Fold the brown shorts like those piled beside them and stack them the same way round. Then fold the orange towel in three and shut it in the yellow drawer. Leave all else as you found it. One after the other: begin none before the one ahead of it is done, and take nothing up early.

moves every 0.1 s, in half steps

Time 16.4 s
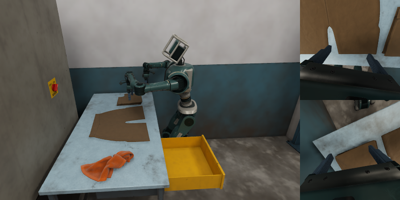C524 R488675751499600501489501401110e550631793 L453672652500600500511500599110e479627582

R500546500e500546500 L500548500e500546500
R500542500e500546500 L500542500e500544500
R500544500e500544500 L500542500e500544500
R500542500e500544500 L500544500e500544500
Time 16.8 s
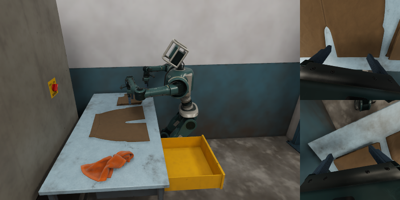C524 R488686751499600501489501401110e550641793 L453683652500600500511500599110e479638582

R500542500e500544500 L500544500e500544500
R500542500e500544500 L500542500e500542500
R500538500e500542500 L500536500e500540500
R500528500e498536500 L500526500e500534500
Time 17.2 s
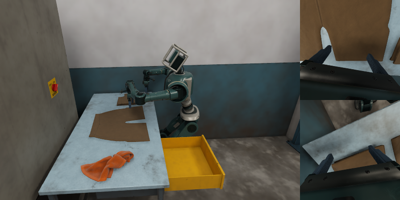C524 R488696751499600501489501401110e550651793 L453693652500600500511500599110e479647582

R500514500e496522498 L500514500
hold
hold
hold
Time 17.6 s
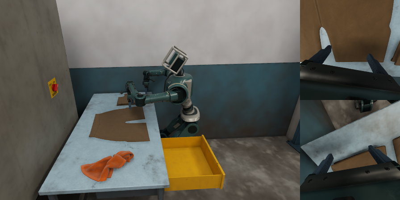C524 R488698751499600501489501401110e550654793 L453695652500600500511500599110e479649582

hold
hold
B500500504
B501501513
B503502525
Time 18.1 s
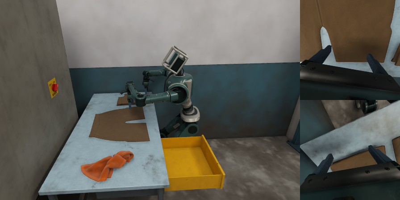C524 R488698751499600501490501401110e548654792 L453695651500600500510500599110e480649581

B504503536
B505504546
B506505556
B507506564
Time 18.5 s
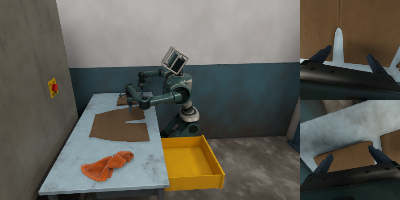C524 R473698736499600500504501400110e528654786 L453695632500600500496500600110e489649567

B508506569
B509507574
B509507577
B508507578
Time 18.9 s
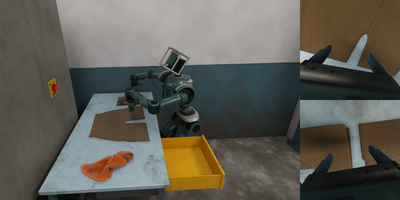C524 R454698709499600500526501404110e497654770 L458695604500600500474500597110e508649548

B508506575
B508506572
B508506568
B507506561
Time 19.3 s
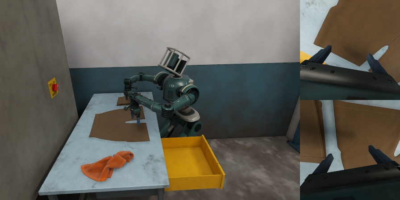C524 R442698679499600500547501412110e470654749 L469695577500600500453500588110e530649534

B506505553
B504504543
B503502532
B502501521
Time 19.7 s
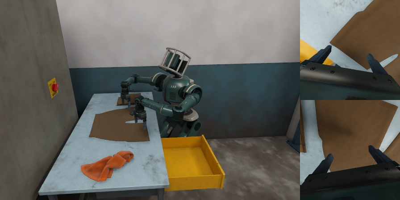C524 R439698661499600500558501418110e457654732 L479695563500600500442500582110e546649528

B502501509
hold
hold
hold
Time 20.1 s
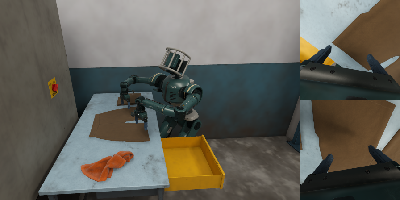C524 R438698657499600500560501420110e455654730 L481695561500600500440500580110e547649528

hold
hold
R489500482498502503460 L501500498500502500460
R476500459496502505460 L504502498500506500460
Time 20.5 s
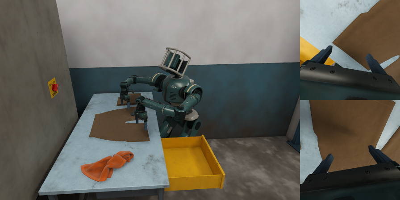C524 R437698655498600499559501419106e454654729 L481695561500600500441500581101e547649528

R463500439494502508460 L506506495500508500460
R456502426493504512460 L508508496500510500460
R454502422493504512460 L508508496500510500460
R454502422492504511462 L509508494500510500467
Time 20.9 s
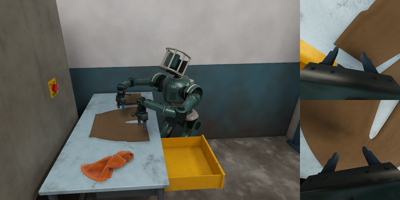C524 R427698639490599494557501418070e448658716 L482697560500600500447500585065e549650527

R452502424490504513500 L508510493500510500500
R452502424492504514500 L506512495500510500500
R454502425492504514500 L505514496500510500500
R457502425490504513500 L506514495500510500500
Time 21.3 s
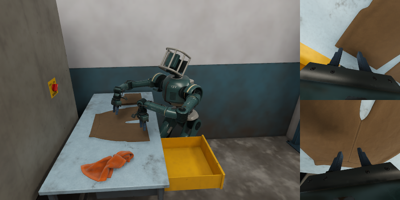C524 R417698622481597489554501416046e444661702 L484699558500600500454500589045e551651526

R456502426490504513500 L508516496500510500500
R456504426493504512500 L507516498500510500500
R457504427493506512500 L505516496500510500500
R457504427490506513500 L504516495500510500500
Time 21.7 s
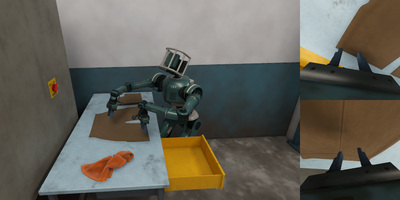C524 R409699608473595485551501414046e442661688 L485702558500600500460500592045e552653525

R456504429490504513500 L504518495500512500500
R456504429490504513500 L505518496500512500500
R458508430492504514500 L505520496500512500500
R459516431493504512500 L505522496500514500500
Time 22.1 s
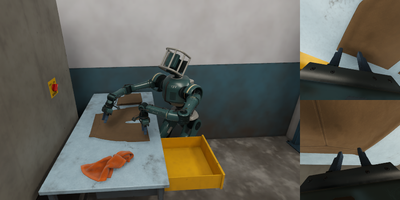C524 R398701591463591480548500412046e443661674 L486707557500600500470500595045e554655525

R461526433493506512500 L502524497500516500500
R459534431493506512500 L502526497500516500500
R460542434493506512500 L502528497500516500500
R462544438493504512500 L502528497500516500500
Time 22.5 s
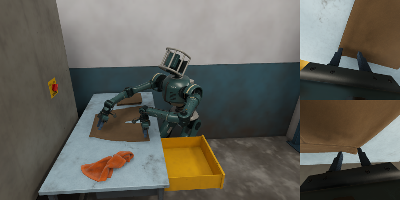C524 R390709576455586478544500410046e448663658 L487713556500600500482500598045e555658525

R470538450496504509500 L502522497500512500500
R478526466497504508500 L503516500500508500500
R488512483 L503508500
L500504500500502500500
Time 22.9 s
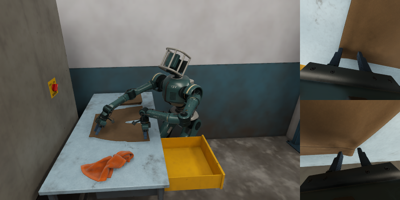C524 R386714570451584477542500409046e454663646 L487716556500600500487500599045e555659524

R498500499
L500500500
hold
R500502500 L500500500
R497516500 L500512500
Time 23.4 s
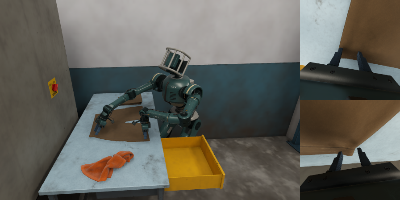C524 R386714570451584477543500409046e454663645 L487716556500600500487500599045e555659525

R493528500 L502522501
R494524498 L502520501
R498514499 L502510501
R498508499 L503506500
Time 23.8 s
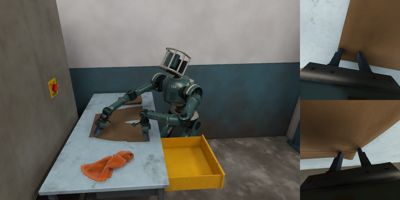C524 R385718569451584477543500410046e456664643 L488720556500600500487500599045e555661525

R497506500 L503506500
R498506499 L503506500
R497508500 L500508500
L501508498
